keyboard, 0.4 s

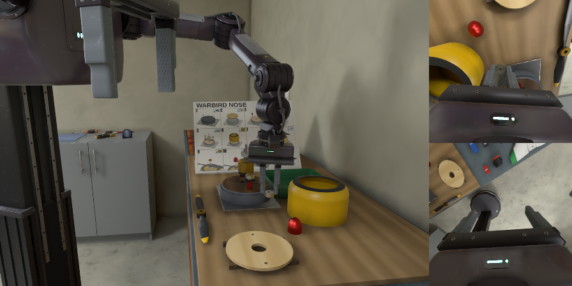R -78 5 323, 0 100 0, -30 0 -95, 110. L 142 285 739, -1 100 0, -98 -1 21, 22. Base. Camera 374, 0 21 98, 100 1 0

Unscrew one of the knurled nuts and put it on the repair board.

R> s1 L> d4 f43 s15 e10 x12
